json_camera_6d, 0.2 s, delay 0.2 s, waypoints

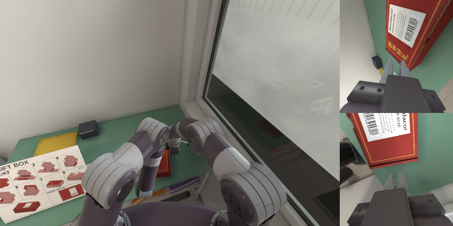R 21 248 813, 0 70 72, -9 -72 69, 13. L -183 304 755, -36 -2 93, 3 100 3, 21. Base. Camera 870, 0 -72 -69
{"right": {"position": [0.021, 0.248, 0.813], "rotation": [-0.996, 0.061, -0.060, -0.085, -0.715, 0.694], "gripper": 0.013}, "left": {"position": [-0.183, 0.304, 0.755], "rotation": [0.933, -0.042, 0.357, 0.033, 0.999, 0.030], "gripper": 0.021}, "base": [0.000, 0.000, 0.000]}

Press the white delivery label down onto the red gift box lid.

{"right": {"position": [-0.075, 0.259, 0.816], "rotation": [-0.997, 0.053, -0.062, -0.081, -0.717, 0.692], "gripper": 0.009}, "left": {"position": [-0.252, 0.287, 0.759], "rotation": [0.989, -0.057, 0.134, 0.050, 0.997, 0.050], "gripper": 0.033}, "base": [0.000, 0.000, 0.001]}
